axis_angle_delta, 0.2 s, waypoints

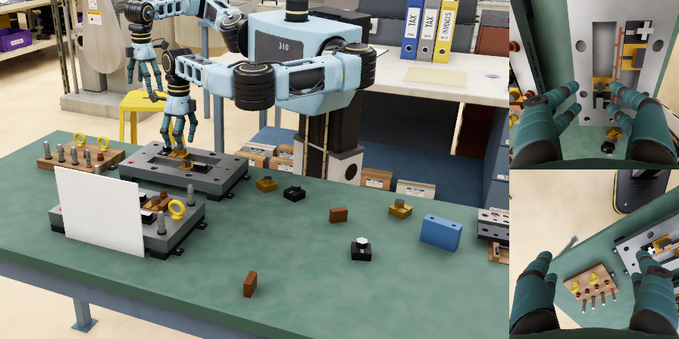R 303 -421 217, 0 0 -100, 0 100 0, 112, tips 19 -66 131, 19 66 131, -19 66 131, -19 -66 131. L 361 -124 138, 4 1 -100, -87 -48 -4, 40, tips 19 27 131, 19 -28 131, -19 -27 131, -19 27 131. Base. Camera 1051 1060 717, -56 -70 -44, -78 62 1

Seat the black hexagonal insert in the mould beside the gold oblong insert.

right position: 0.0 0.0 0.0; rotation: -0.96 0.25 -0.12 0.1; thumb: 0.0 0.0 0.0; index: 0.0 0.0 0.0; middle: 0.0 0.0 0.0; ring: 0.0 0.0 0.0
left position: 4.5 7.3 0.1; rotation: 0.30 0.26 -0.92 1.6; thumb: 0.0 0.1 0.0; index: 0.0 0.0 0.0; middle: 0.0 0.0 0.0; ring: 0.0 0.1 0.0
base: 0.0 0.0 0.0
